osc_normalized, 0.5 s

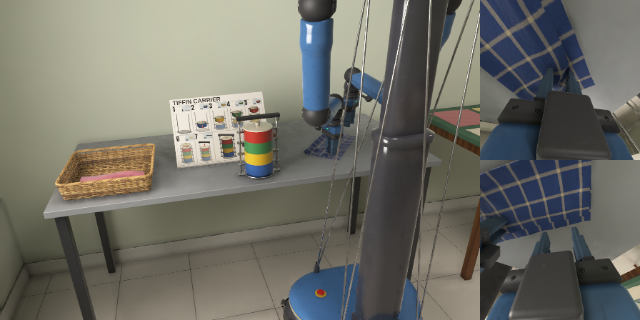R 484 -128 98, 0 0 -100, 70 -71 0, 45. L 375 3 16, 0 0 -100, -98 -18 0, 28. Base. Camera -1115 692 715, 90 -16 -42, -19 -98 -4

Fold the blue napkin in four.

[0.000, 0.000, 0.000, 0.000, 0.000, 0.000, 0.04, -0.004, 0.000, 0.005, 0.000, 0.000, 0.000, 0.70, 0.000, 0.000, 0.000]
